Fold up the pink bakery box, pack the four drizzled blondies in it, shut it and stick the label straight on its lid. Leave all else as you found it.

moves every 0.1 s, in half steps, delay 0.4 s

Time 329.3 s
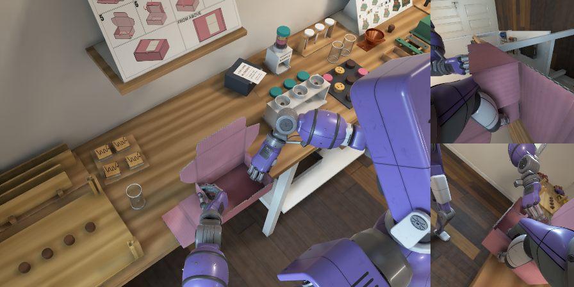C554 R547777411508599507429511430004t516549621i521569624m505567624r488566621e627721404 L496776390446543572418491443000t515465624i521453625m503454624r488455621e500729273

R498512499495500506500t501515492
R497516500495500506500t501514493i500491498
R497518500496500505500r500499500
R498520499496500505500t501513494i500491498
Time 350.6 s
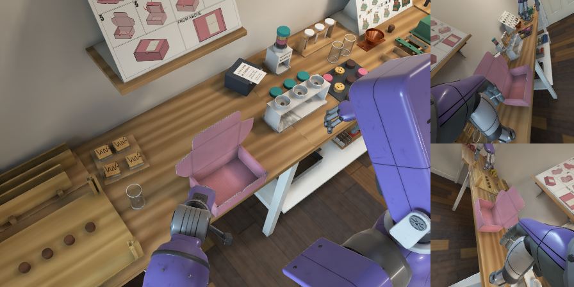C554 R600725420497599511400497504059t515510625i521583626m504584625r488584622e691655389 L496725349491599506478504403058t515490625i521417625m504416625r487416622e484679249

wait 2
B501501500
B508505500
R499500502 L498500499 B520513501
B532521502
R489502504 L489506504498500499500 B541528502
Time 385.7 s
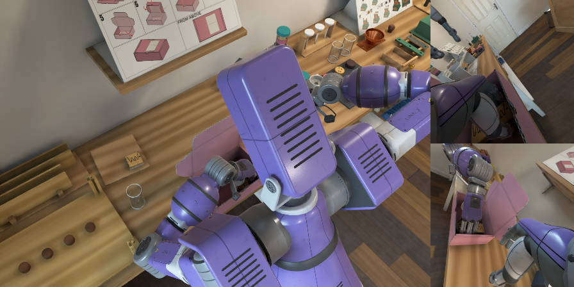C554 R558741434497599511400497503059t515510625i521583626m504584625r488584622e646666404 L528780404495599509421502438042t516482624i521425625m504425625r487425621e465752331

Lt500501500i500499500m500499500r500499500
Lt500501500i500498500m500498500r500498500
Lt500502500i500498500m500498500r500497500
Lt500502500i500497500m500497500r500497500
Lt500505500i500495500m500495500r500495500
Lt500504500i500496500
Lm500497500r500497500
Lt499501500
L500496500
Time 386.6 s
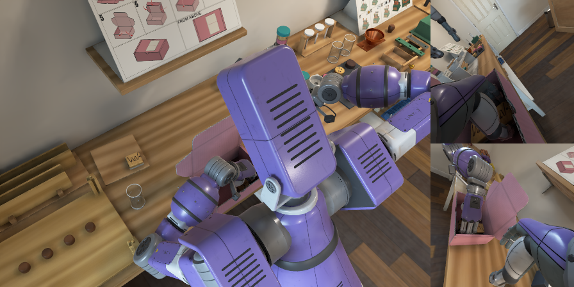C554 R558741434497599511400497503059t515510625i521583626m504584625r488584622e646666404 L528780404495599510421502438048t516485625i521422625m504422625r487422621e465752330

L500474500
L503448500
L502430497
L502424491
L486416479
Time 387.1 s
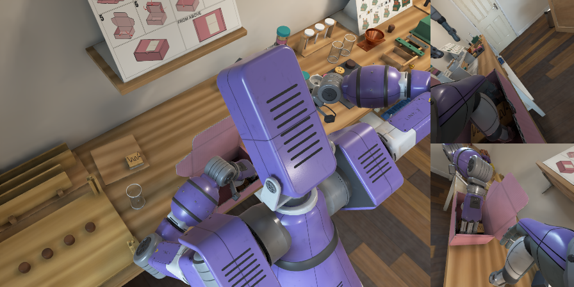C554 R558741434497599511400497503059t515510625i521583626m504584625r488584622e646666404 L528780404495599510421502438055t515489625i521419625m504419625r487418621e465752330

L465416463
L432446450
L404478444
L390494440
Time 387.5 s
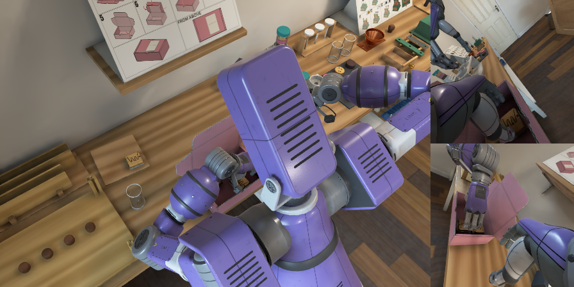C554 R558741434497599511400497503059t515510625i521583626m504584625r488584622e646666404 L528767403495599510421502438055t515489625i521419625m504419625r487418621e463748336

L390496440
L390496440499500502500
L391496441
L393496442
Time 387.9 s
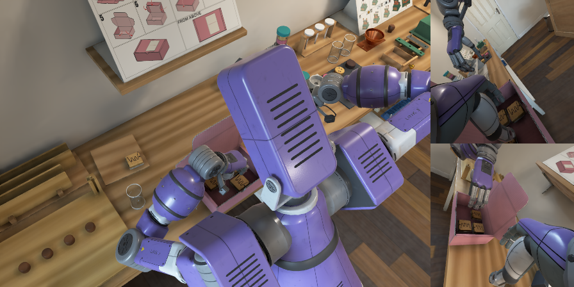C554 R558741434497599511400497503059t515510625i521583626m504584625r488584622e646666404 L515754393495599510421502438055t515489625i521419625m504419625r487418621e452742328

L388496446497496500500
L385496469497482500500
L387496499499468502500
L404498539499452502500
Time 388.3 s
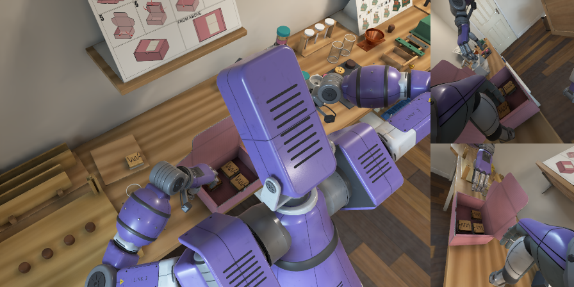C554 R558741434497599511400497503059t515510625i521583626m504584625r488584622e646666404 L491753380495599510421502439055t515489625i521419625m504419625r487418621e441733302

L428500573499440502500
L443500593502434501500
L451500599502432501500
L455500601502432501500
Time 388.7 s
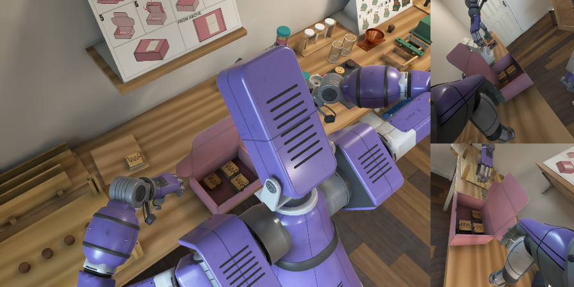C554 R558741434497599511400497503059t515510625i521583626m504584625r488584622e646666404 L467752373494599509429502429055t515489625i521419625m504419625r487418621e438721284

L455498601502434501500
L455502604502432501500
L456510603503434502500
L458534597503438502500
